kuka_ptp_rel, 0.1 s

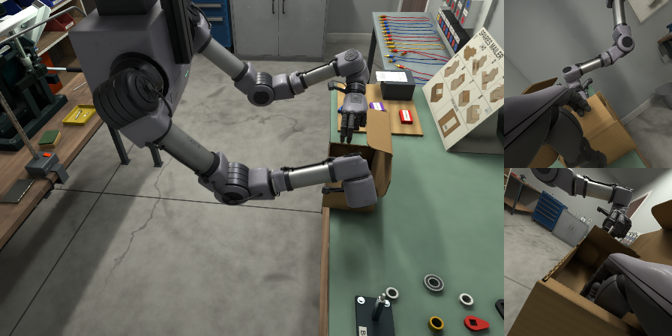R joints 27 -9 78 46 -92 -68, 546 -26 853, -1 32 -95, 18 93 32, 0, tips 21 44 80, 21 49 125, 5 43 74, -11 40 66, -27 37 60. L joints 37 6 76 73 -108 -73, 548 121 940, -6 -43 -90, 12 89 -43, 74, tips 15 -2 124, 25 -92 125, 5 -91 125, -11 -40 66, -27 -38 60. Torso joints 464. Base. Camera 367 -829 1660, -10 73 -67, 99 9 -5

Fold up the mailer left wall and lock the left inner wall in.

R: PTP_REL {A1 -0.02, A2 0.09, A3 0.07, A4 0.05, A5 -0.06, A6 0.02}
R: SET_index({index_x 0.0, index_y 1.1, index_z 0.1})
L: PTP_REL {A1 -0.42, A2 -1.76, A3 0.91, A4 -3.30, A5 -0.38, A6 0.11}
L: GRIP(69.7)
L: SET_thumb({thumb_x -0.1, thumb_y -3.0, thumb_z 0.0})
L: SET_index({index_x 0.1, index_y 3.4, index_z 0.3})
L: SET_middle({middle_x 0.0, middle_y 3.1, middle_z -0.2})
